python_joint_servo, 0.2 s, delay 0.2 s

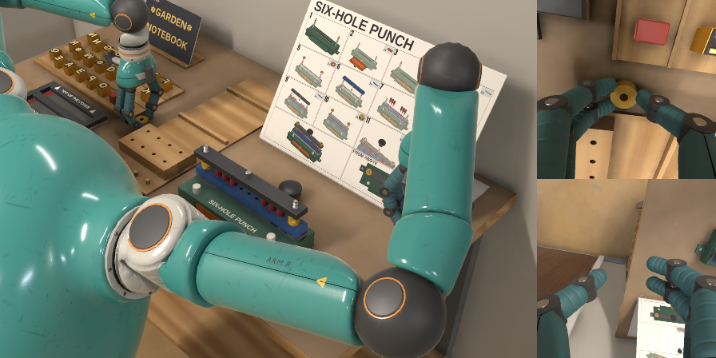R joints 150 112 -91 111 -66 112 109, 382 -413 213, 0 0 -100, -25 97 0, 40, tips 0 -29 146, 12 28 146, -12 28 146. L joints 112 95 -79 128 -81 82 64, 415 285 23, 0 0 -100, 99 11 0, 18, tips 0 18 145, 12 -18 146, -12 -18 146. Torso joints 348. Base. Camera -308 -796 909, 55 54 -64, 71 -71 1
right.servo_j([2.626, 1.958, -1.582, 1.941, -1.151, 1.959, 1.903])
right.gripper.move(0.040)
right.move_thumb(0.000, -0.029, 0.146)
right.move_index(0.012, 0.028, 0.146)
right.move_middle(-0.012, 0.028, 0.146)
left.servo_j([1.947, 1.665, -1.376, 2.237, -1.408, 1.423, 1.124])
left.gripper.move(0.018)
left.move_thumb(0.000, 0.018, 0.145)
left.move_index(0.012, -0.018, 0.146)
left.move_middle(-0.012, -0.018, 0.146)
torso.move(0.348)
base.move(0.000, 0.000, 0.000)

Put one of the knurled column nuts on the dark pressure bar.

right.servo_j([2.628, 1.957, -1.580, 1.939, -1.150, 1.961, 1.903])
right.move_index(0.012, 0.028, 0.147)
right.move_middle(-0.012, 0.028, 0.147)
left.servo_j([2.119, 1.612, -1.346, 2.219, -1.273, 1.548, 1.251])
left.gripper.move(0.003)
left.move_thumb(0.000, 0.009, 0.141)
left.move_index(0.012, -0.012, 0.144)
left.move_middle(-0.012, -0.011, 0.145)
